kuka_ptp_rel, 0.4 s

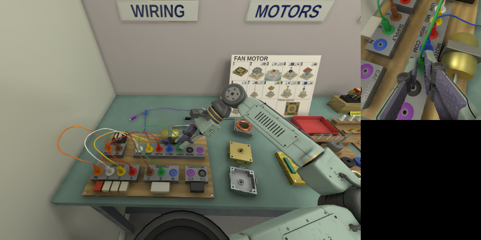R joints 80 87 -79 118 134 -85 111, 570 0 72, -21 66 -72, 95 31 1, 10. Torso joints 621. Base. Camera 238 2 505, 73 2 -69, 2 -100 0

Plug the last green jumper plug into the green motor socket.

PTP_REL {A1 0.04, A2 -0.27, A3 -0.40, A4 0.08, A5 -0.40, A6 0.07, A7 -0.13}
GRIP(0.2)
